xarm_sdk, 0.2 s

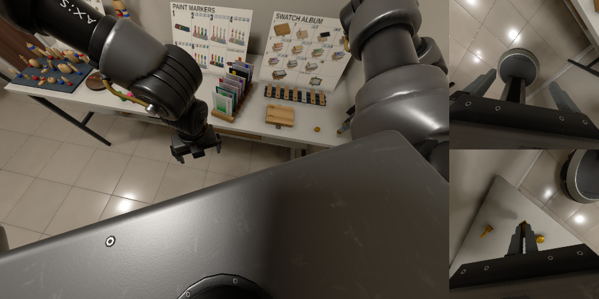R 296 -629 871, 0 0 -100, -35 94 0, 6. L 317 -3 980, 0 0 -100, 0 -100 0, 110. Base. Head -18 65. Camera 108 -20 1429, 41 -13 -90, -30 -95 0
right.set_servo_cartesian([295.9, -629.3, 871.2, 180.0, 0.2, -159.3])
right.set_gripper_position(50)
left.set_servo_cartesian([317.0, -2.8, 980.4, -179.9, 0.0, 0.1])
left.set_gripper_position(850)
base.move(0.0, 0.0, 0.0)
head.move(-17.7, 64.7)

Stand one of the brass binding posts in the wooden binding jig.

right.set_servo_cartesian([326.2, -595.7, 900.3, 179.9, 0.2, -156.2])
right.set_gripper_position(33)
left.set_servo_cartesian([317.0, -1.7, 980.2, -180.0, 0.0, 0.1])
base.move(-0.1, 0.0, 0.0)
